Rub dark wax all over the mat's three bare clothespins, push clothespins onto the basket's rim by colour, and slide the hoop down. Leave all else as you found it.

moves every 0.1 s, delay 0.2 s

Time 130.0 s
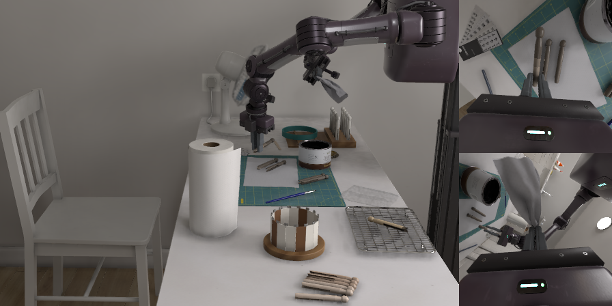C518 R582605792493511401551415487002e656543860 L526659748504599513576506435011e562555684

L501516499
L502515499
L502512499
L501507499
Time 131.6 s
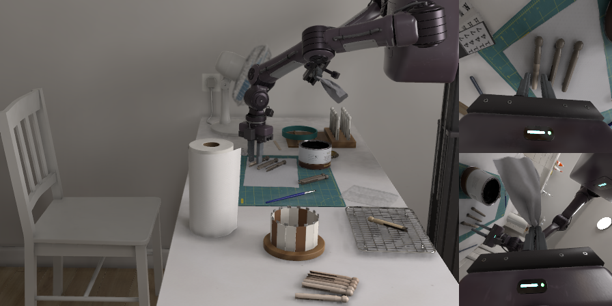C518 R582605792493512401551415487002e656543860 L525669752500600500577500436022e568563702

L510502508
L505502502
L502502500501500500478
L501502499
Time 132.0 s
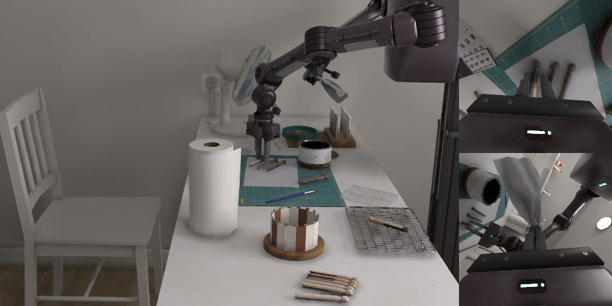C518 R582605792493511401551415487002e656543860 L532670760500600500577500436022e570564706

L501500498
hold
hold
hold
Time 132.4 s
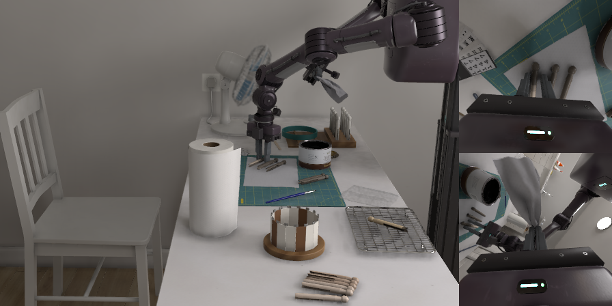C518 R582605792493512401551415487002e656543860 L533671760500600500577500436022e570565706

L501498498
L501494498
L502488499
L502479499
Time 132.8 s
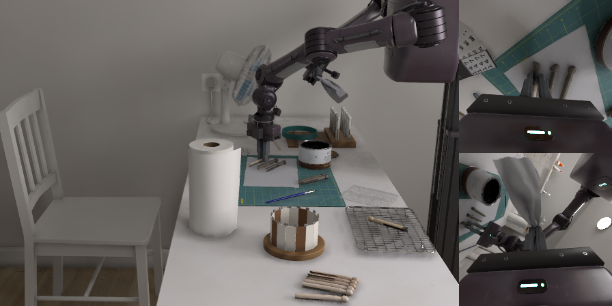C518 R582605792493512401551415487002e656543860 L532671760500600500577500436011e570565706

R501499498 L502472498501501500500
R498501494499502500500 L504468494506501498500
R494502488498504500500 L507465492512501496500
R487504477497506500500 L509462490519501494500
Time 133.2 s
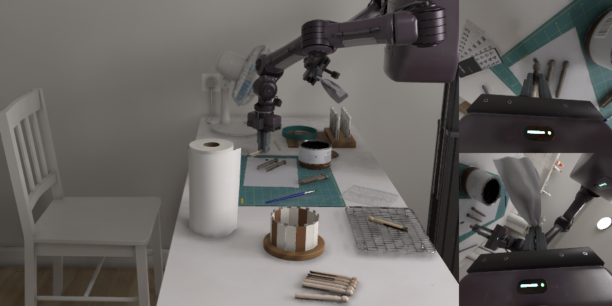C518 R581605792493511401551415487002e656543860 L533661760500600502576501436011e567559702

R482506468495509500500 L512458488525501493500
R477508462494513499500 L514454486530502493500
R474509458493515499500 L515450485532502492500
R472510455492515500500 L516447484533502492500
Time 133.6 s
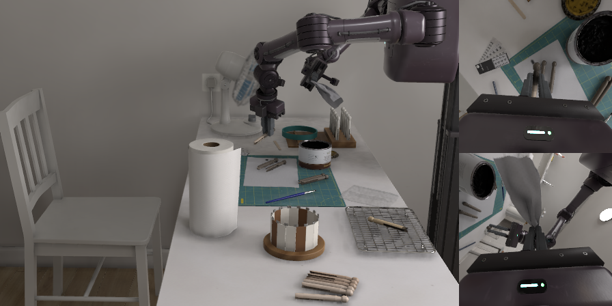C518 R576607783484506401550414487002e653548860 L536646756507596527576512437011e561552673

R472511455491515500500e471539493 L515446484533502492500
R472511456491515499500 L514447483533502493500
R471511456492515499500 L513450483531502493500
R472511456492516500500 L511458485526502494500
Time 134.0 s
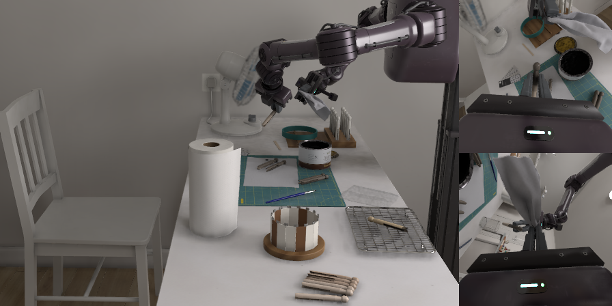C518 R562612761461493408545412488002e642562859 L543620748519566573577535448011e570556639

R473510457492515500500 L509468488520501496500
R475510461492513500500 L506481493512500498500
R478509466493512500500 L503492497506500499500
R485506476495509500500
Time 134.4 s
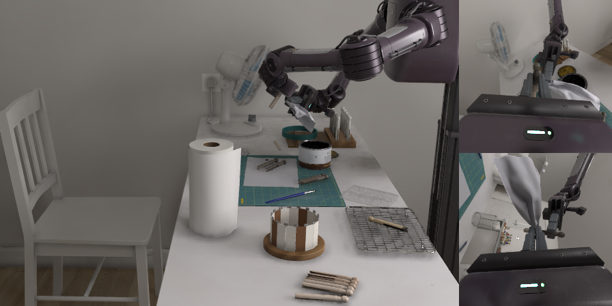C518 R549616742442482420542410490002e631583849 L547603742524536590580546461011e582561623

R491504486497505500500
R497502494499503500500
hold
R501499500
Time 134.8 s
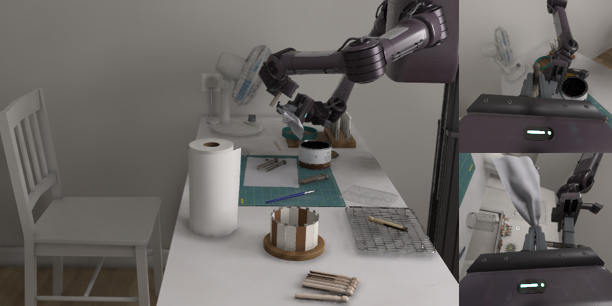C518 R543619733434477429541409492002e627597837 L547602742524533591580547462011e583561622

hold
hold
hold
hold
hold
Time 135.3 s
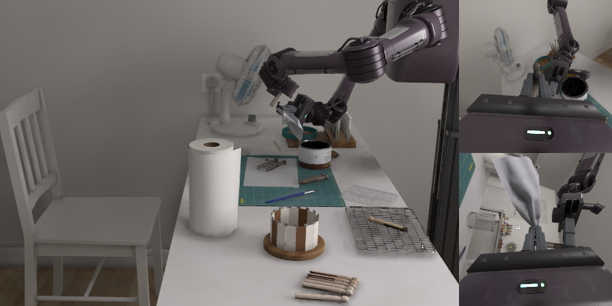C518 R543619733433477429541409491002e627597837 L547602742524533591580547462011e583562622

hold
R501499501 L502499501
hold
R501499501
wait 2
R500494502501500501500
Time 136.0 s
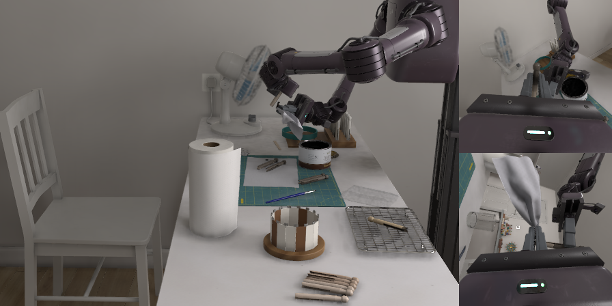C518 R543619733433477429541409491002e627597837 L547602742524533591580547462011e583562622

R498489505501501502500
R496489508501501502500 L501499500
R495493508
R494500504
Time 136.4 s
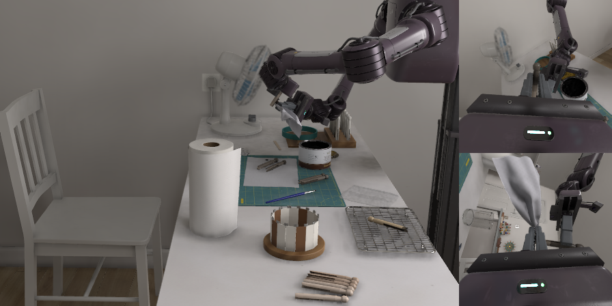C518 R542616734433476430542410490002e627596838 L547602742524533591580547462011e583562622

R494506501e493503495
R494507500e493504493 L502501499499500499500
R495506500
R500499501
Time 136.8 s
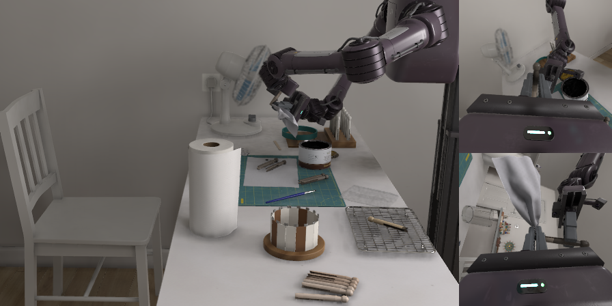C518 R539618736433476429543410490002e625595838 L547602743524533591579548462011e583562622

R506491502
R511483503
R514478503
R514478503500499502500
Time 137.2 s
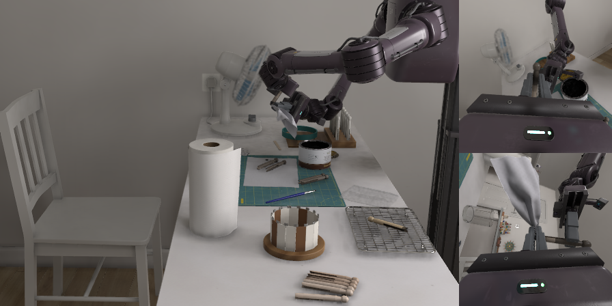C518 R540617736433477429542410489002e625595838 L547602743524533591580547462011e583562622

R511481502502496502500
R507488502507488502500
R504495502513480503500
R503499504518473504500
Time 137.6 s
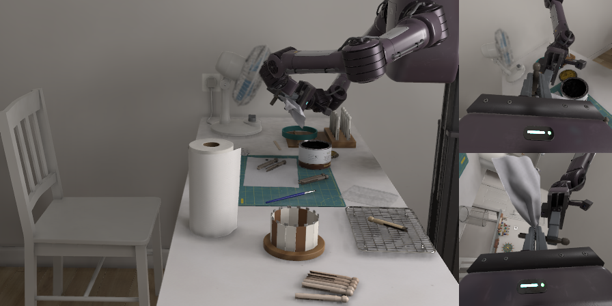C518 R545609737437479425543411488002e628590844 L547601742524533591580547462011e583561622

R503501506520469504500
R503502508519470504500
R502502508516474504500
R498507505510484502500
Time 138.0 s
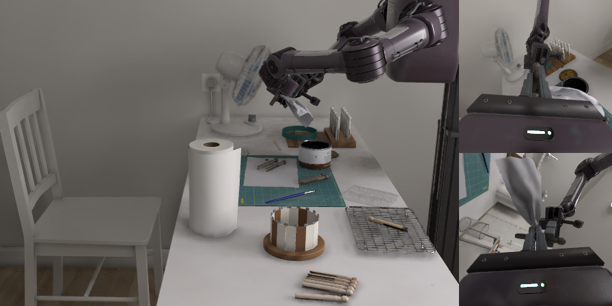C518 R546609739474500404554417486002e622575850 L547602743524533591580547462011e583561622

R493513502504494501500
R488520501502499500500
R485524501 L503497499
R486523502
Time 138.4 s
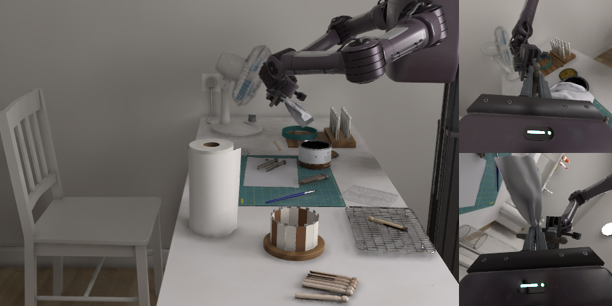C518 R545612739495510401559420489002e613570848 L547603742523534591580547462011e583562622

R490520502
R497515502
R505509502501501498500
R507505504500501490500
